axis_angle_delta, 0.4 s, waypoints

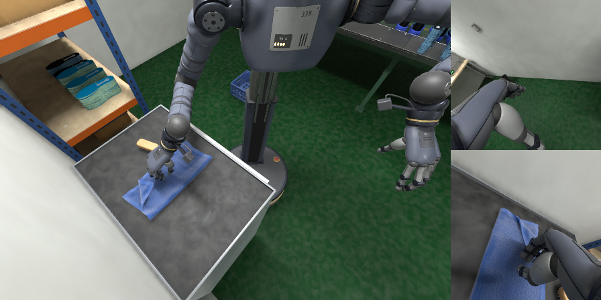R 369 -438 46, 0 0 -100, 47 -88 0, 12, tips 15 33 124, 21 60 125, 4 60 125, -13 61 122, -28 63 109. L 470 249 202, 0 0 -100, -100 0 0, 96, tips 15 12 123, 21 -106 124, 4 -106 125, -13 -107 122, -28 -104 102. Camera 714 -218 727, -54 1 -84, 5 100 -3

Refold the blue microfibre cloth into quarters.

right position: -0.1 -0.5 -1.9; rotation: -0.02 0.00 -1.00 5.3; gripper: 1.2; thumb: 0.0 0.0 0.0; index: 0.0 0.0 0.0; middle: 0.0 0.0 0.0; ring: 0.0 0.0 0.0; little: 0.0 0.0 0.0
left position: 0.0 0.0 0.0
